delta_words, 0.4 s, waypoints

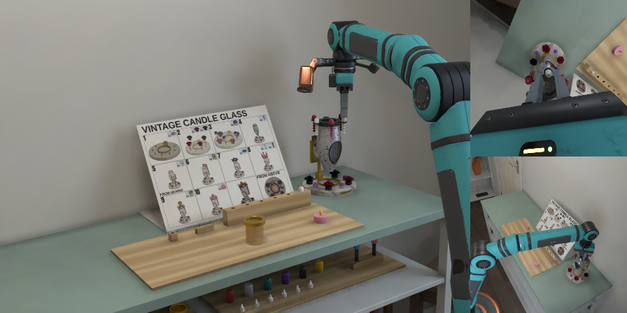R 307 381 1819, -1 100 1, -15 0 -99, 22. Camera 1424, -1 27 96, 100 4 0

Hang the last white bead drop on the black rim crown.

R left 8 up 6 near 61 tipaway 0
